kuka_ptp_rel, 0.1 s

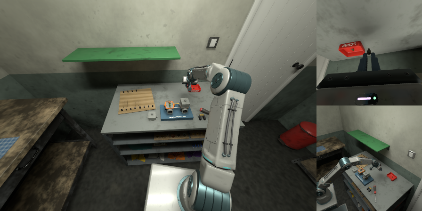R joints 12 45 21 77 -31 28 21, 795 11 134, 57 0 -82, -1 100 0, 10. Torso joints 509. Camera 3 161 671, 69 9 -72, 13 -99 0

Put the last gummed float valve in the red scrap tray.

PTP_REL {A1 0.40, A2 4.08, A3 0.70, A4 -7.04, A5 0.76, A6 2.70, A7 -2.11}
GRIP(0.3)
